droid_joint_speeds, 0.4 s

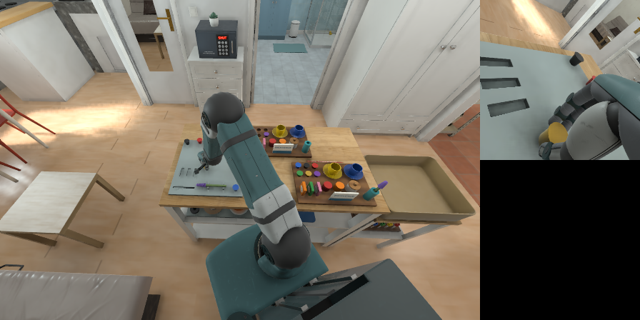R joints -7 51 111 -21 0, 607 87 842, 4 1 -100, 99 13 4, 22, tips 15 27 124, 21 63 126, 4 65 125. Torso joints 700. Base. Head -24 53. Camera 8 143 1644, 55 -24 -80, -40 -91 0

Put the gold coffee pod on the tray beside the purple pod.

[0.13, -0.27, 0.06, 0.20, -0.02, 0.92, 0.000, 0.000, 0.000, 0.000, 0.000, 0.000, 0.000, 0.000, 0.000, 0.000, 0.000, 0.000, 0.000, 0.00, 0.00]
